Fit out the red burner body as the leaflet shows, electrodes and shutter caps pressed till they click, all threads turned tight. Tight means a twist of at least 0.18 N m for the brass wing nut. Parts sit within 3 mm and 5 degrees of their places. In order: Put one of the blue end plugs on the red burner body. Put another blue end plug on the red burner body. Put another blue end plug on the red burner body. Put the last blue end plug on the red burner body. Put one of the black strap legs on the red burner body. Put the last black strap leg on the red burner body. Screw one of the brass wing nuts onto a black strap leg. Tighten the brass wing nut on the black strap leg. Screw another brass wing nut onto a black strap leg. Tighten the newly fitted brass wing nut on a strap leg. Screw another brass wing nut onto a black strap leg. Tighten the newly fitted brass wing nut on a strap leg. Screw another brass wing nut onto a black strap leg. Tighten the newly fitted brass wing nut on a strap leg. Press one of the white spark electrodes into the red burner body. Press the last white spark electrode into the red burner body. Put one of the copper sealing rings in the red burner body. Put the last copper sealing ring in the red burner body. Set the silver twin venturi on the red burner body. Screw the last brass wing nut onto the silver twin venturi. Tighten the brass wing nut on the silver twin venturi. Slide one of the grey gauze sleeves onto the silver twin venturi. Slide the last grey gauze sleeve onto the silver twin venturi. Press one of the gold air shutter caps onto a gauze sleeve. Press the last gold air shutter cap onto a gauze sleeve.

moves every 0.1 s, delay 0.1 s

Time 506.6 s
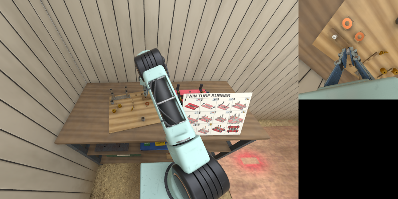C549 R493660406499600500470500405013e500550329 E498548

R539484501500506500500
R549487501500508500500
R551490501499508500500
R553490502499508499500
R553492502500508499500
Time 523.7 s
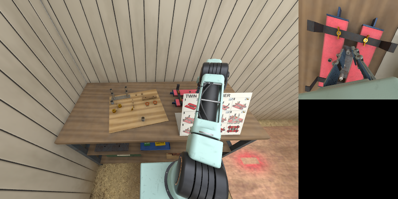C549 R607669409509599505551500414024e563563335 E498548

R500484500
R498478499
R492477499500497500500
R484480498500494501523
R472486496501489501500
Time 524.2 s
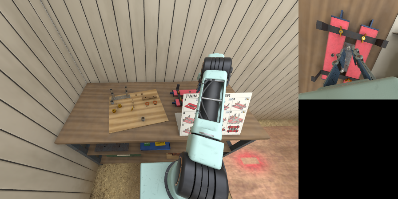C549 R604658409508599506554501416024e560555333 E498548

R461494494502485501500
R452499493502482500500
R450501492502481500500
R448502492502480501500
R447503492502480500500
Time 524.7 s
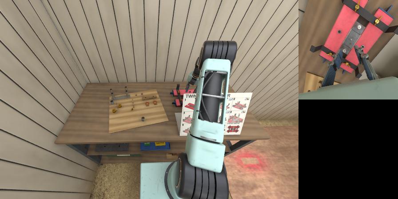C549 R581657405505599512577504436047e552541328 E498548

R448503492503480500500
R447503492503480500500
R448502492503480499500
R447502493503480499500
R448503492504481499500
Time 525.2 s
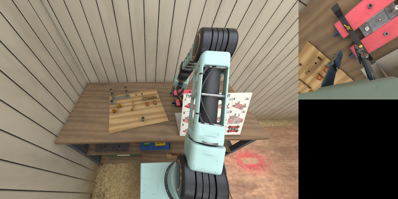C549 R549658401500598520596506474047e542530322 E498548

R449503492504481499500
R447502492504480498500
R448502493504480498500
R452503493504482498500
R459502494504485498500
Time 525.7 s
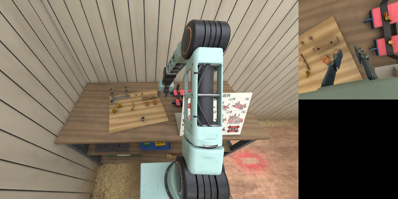C549 R521660397495596527599502511047e532527319 E498548

R470502495503489499500
R482501497502493499500
R492501499
hold
R500500500
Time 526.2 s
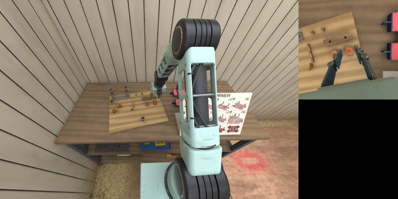C549 R512660395494595530597499523047e528526319 E498548

hold
R500501500
R500506500
R500512500
R499520501
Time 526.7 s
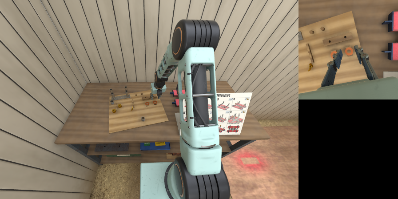C549 R512663395493595530597500522047e527528320 E498548

R499524501
R499521500
R500513499
R500505500
hold
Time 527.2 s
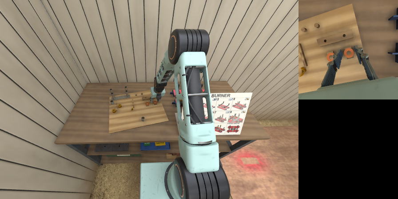C549 R511672395493595530597500522047e526533324 E498548

R500500500
R500500500500500500486
hold
hold
hold
R500500500500500500495
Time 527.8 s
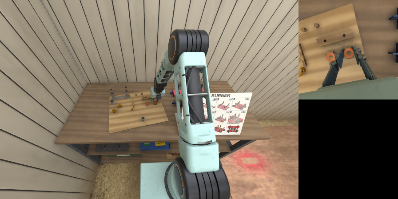C549 R511672395493595530597500522035e526533325 E498548

hold
hold
R500494500
R502487500
R509480503500501500500
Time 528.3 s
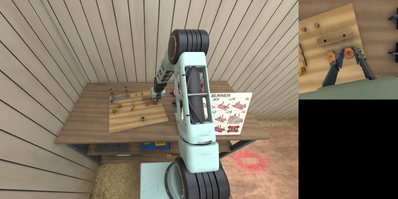C549 R511670395493595530597500522035e527531323 E498548

R518478507499503501500
R532481513499505501500
R543487519500507500500
R548492520500508500500
R549496520500508500500
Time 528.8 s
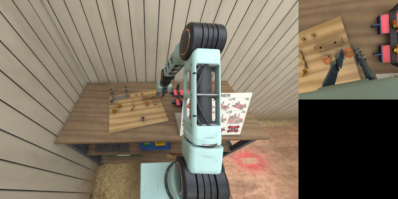C549 R525661401495595530599501515035e535529321 E498548

R549498520500508499500
R549499520500508499500
R549499521501509500500
R550500521501509500500
R550501521500508499500
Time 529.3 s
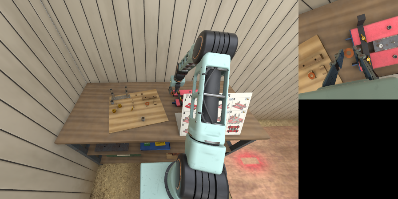C549 R555660413500595530600501498035e549537326 E498548

R550500521500508499500
R550500520501508500500
R550500520502508500500
R547500519501508499500
R543500518501507499500
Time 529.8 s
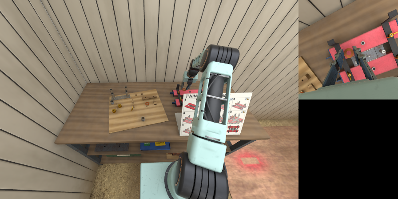C549 R582660424505595529598501483035e559550331 E498548

R533500514501506499500
R521500509501504500500
R509499504
hold
hold
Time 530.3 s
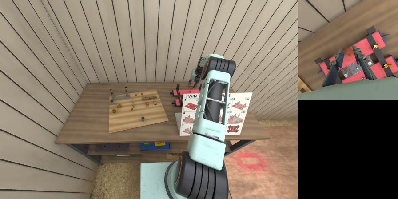C549 R595660429507595529597501475035e563558333 E498548

hold
hold
R499503498
R498507495
R497512491
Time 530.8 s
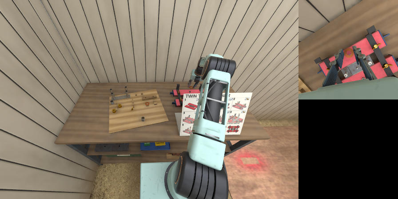C549 R594661429507595530597500475035e563557333 E498548

R497515488
R497515491
R499511496
R499510499
R500508500
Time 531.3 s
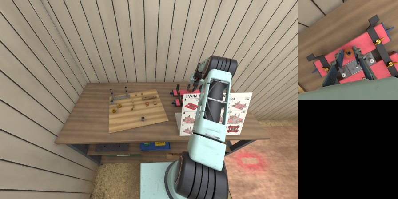C549 R593668425507595530597500475035e563557332 E498548

R500505500
hold
hold
hold
R500499500500500500510
hold
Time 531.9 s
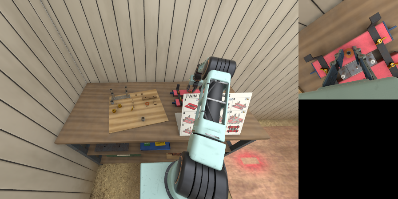C549 R593669425507595530597500475035e563558333 E498548

R500499500
hold
hold
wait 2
R500492500
R498485499
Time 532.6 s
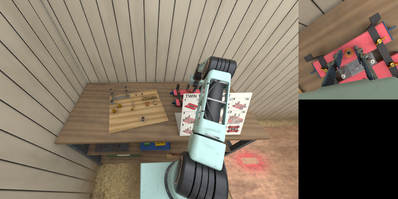C549 R593669425507595530597500475045e563557333 E498548

R488482496499499500500
R475484492498497500503
R462488488496495499503
R453493484495493499503
R450497482494493499503
